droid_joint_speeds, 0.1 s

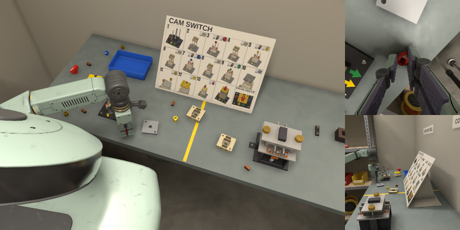R joints -71 95 79 135 78 94 -1, 558 16 26, 1 0 -100, -90 -44 0, 16. Torso joints 579. Base. Camera 24 -224 885, 59 7 -80, 16 -99 2

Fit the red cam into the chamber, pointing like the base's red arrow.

[0.00, 0.11, -0.20, -0.06, -0.22, 0.07, -0.12, 0.89, 0.001, 0.000, 0.000, 0.00]
